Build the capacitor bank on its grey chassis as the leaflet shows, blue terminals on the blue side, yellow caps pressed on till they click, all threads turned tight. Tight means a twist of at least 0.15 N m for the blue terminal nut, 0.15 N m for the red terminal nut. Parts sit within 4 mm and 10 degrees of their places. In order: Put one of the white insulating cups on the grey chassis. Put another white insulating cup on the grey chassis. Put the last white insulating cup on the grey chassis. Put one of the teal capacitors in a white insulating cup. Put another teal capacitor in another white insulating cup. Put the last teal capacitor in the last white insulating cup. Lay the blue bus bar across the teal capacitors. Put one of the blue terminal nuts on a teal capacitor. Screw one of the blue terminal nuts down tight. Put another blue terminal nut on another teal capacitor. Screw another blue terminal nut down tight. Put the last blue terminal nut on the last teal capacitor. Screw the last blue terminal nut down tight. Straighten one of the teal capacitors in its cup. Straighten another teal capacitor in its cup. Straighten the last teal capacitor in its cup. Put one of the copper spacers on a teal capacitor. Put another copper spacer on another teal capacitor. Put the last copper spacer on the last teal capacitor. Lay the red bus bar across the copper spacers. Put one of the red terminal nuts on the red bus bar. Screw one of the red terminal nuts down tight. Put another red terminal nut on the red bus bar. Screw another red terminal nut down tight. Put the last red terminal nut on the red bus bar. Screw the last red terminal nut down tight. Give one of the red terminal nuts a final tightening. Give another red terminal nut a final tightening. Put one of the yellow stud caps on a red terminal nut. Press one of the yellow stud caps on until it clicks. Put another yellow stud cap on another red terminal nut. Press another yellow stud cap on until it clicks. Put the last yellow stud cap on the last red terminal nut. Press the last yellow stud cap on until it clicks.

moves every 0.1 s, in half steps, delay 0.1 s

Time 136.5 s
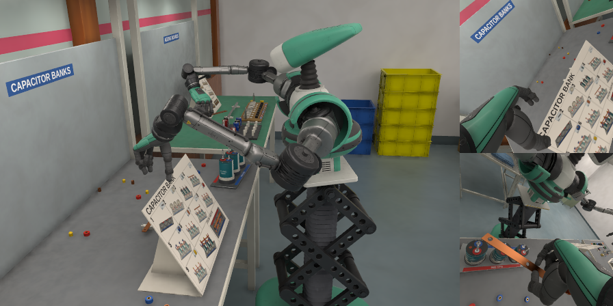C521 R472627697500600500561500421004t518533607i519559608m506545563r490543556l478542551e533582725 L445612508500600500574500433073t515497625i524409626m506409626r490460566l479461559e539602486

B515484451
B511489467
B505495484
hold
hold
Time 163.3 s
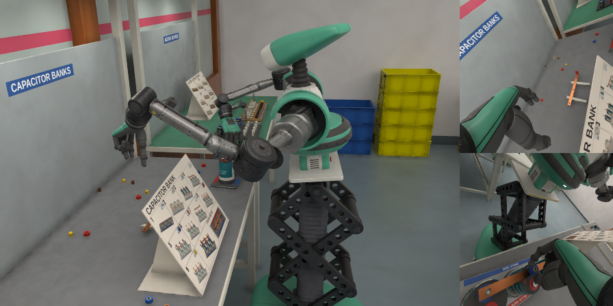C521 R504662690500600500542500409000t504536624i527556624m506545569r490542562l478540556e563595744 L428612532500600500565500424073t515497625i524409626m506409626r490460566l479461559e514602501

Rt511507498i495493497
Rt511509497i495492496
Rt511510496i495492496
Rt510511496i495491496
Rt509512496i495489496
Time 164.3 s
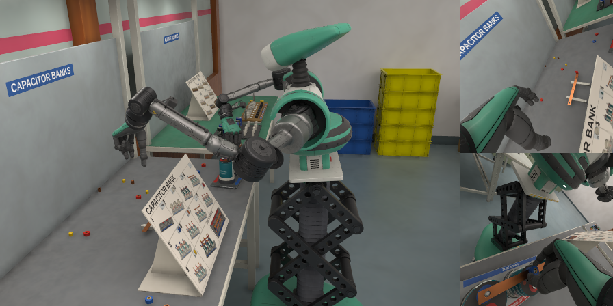C521 R504662690500600500542500409008t517531624i515564625m506545569r490542562l478540556e563595744 L428612531500600500565500424073t515497625i524409626m506409626r490460566l479461559e514602501

Rt493497500i506502500
Rt487502500i511498500
Rt486506500i513494500
Rt491508500i509493500
Rt499509499i502491499
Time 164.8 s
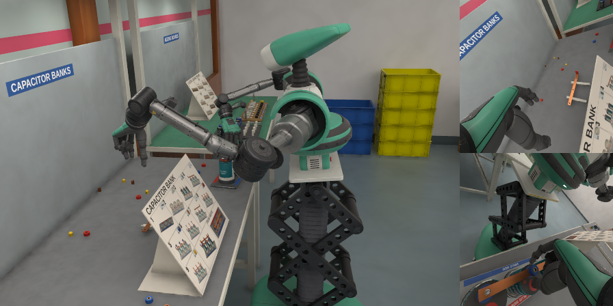C521 R504662690500600500542500409008t503530624i529563625m506545569r490542562l478540556e563595744 L428612532500600500565500424073t515497625i524409626m506409626r490460566l479461559e514602501

Rt506511498i495489497
Rt509512498i493488496
Rt510507499i495493497
hold
Rt510507498i495493497
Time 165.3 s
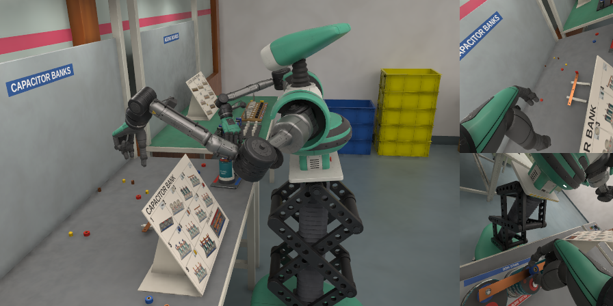C521 R504663690500600500542500409000t505536624i527556624m506545569r490542562l478540556e563595744 L428612532500600500565500424073t515497625i524409626m506409626r490460566l479461559e514602501

Rt510508498i495493497
Rt511509497i495493497
Rt511510496i495492496
Rt510511496i495490496
Ri496489496
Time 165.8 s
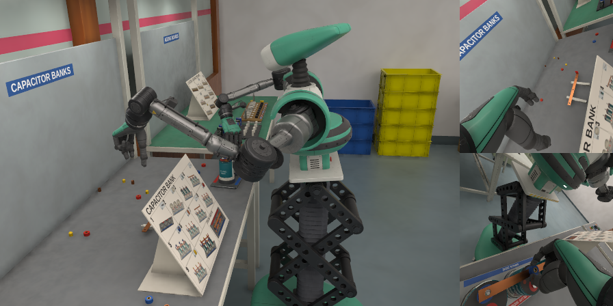C521 R504662690500600500542500409005t514532624i519561625m506545569r490542562l478540556e563595744 L428612532500600500565500424073t515497625i524409626m506409626r490460566l479461559e514602501

Rt506512496
Rt502498500i498502500
Rt501495500i499505500
Rt500494500i499505500
Rt495496500i503503500
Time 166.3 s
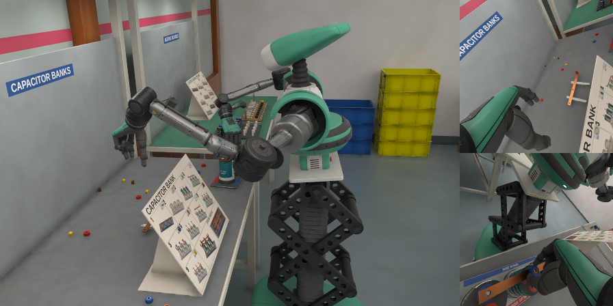C521 R504662690500600500542500409011t517529624i516565625m506545569r490542562l478540556e563595744 L428612532500600500565500424073t515497625i524409626m506409626r490460566l479461559e514602501

Rt489500500i509499500
Rt485505500i513495500
Rt488507500i512493500
Rt496509499i505492499
Rt504511499i497490498
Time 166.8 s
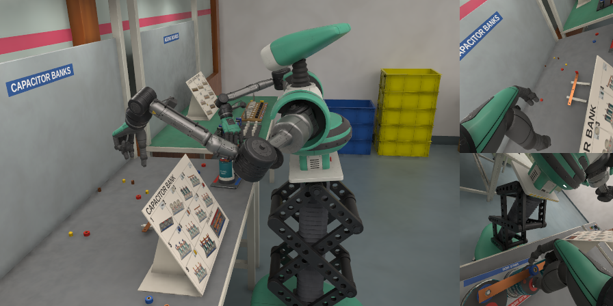C521 R504662690500600500542500409006t502531624i530561625m506545569r490542562l478540556e563595744 L428612532500600500565500424073t515497625i524409626m506409626r490460566l479461559e514602501

Rt509512498i493488496
Rt511508499i494492497
hold
hold
Rt509508498i495493497
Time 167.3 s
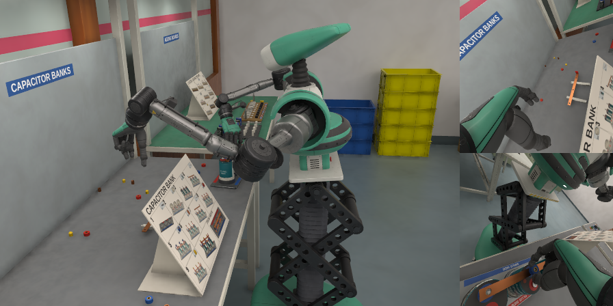C521 R504662690500600500542500409000t506535624i526556624m506545569r490542562l478540556e563595744 L428612532500600500565500424073t515497625i524409626m506409626r490460566l479461559e514602501

Rt510509497
Rt511510496i494492496
Rt511511496i495491496
Ri495490496
Rt508512496
